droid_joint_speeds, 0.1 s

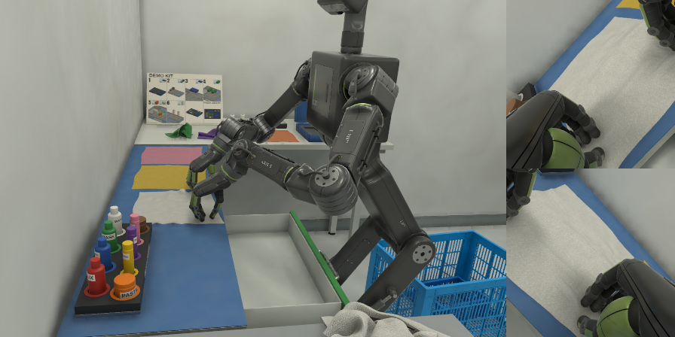R joints 34 26 -57 110 16 -79 48, 453 -54 815, -1 0 -100, 97 24 -1, 10, tips 14 35 124, 21 59 125, 4 61 125, -13 61 122, -27 63 110. L joints 38 42 -64 115 23 -70 53, 450 128 814, 1 0 -100, -97 24 -1, 11, tips 15 -34 124, 21 -60 125, 4 -60 125, -12 -57 122, -28 -59 109. Torso joints 433. Base. Camera 526 1208 1321, -17 -93 -32, -98 17 5

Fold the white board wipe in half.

[-0.04, 0.02, -0.01, 0.08, -0.03, -0.04, 0.03, 0.85, 0.000, 0.000, 0.000, 0.000, 0.000, 0.000, 0.000, 0.000, 0.000, 0.000, 0.000, 0.000, 0.000, 0.000, 0.000, -0.03, 0.02, 0.00, 0.07, -0.03, -0.03, 0.03, 0.99, 0.000, 0.000, 0.000, 0.000, 0.000, 0.000, 0.000, 0.000, 0.000, 0.000, 0.000, 0.000, 0.000, 0.000, 0.000, 0.000, 0.000, 0.000, 0.00]
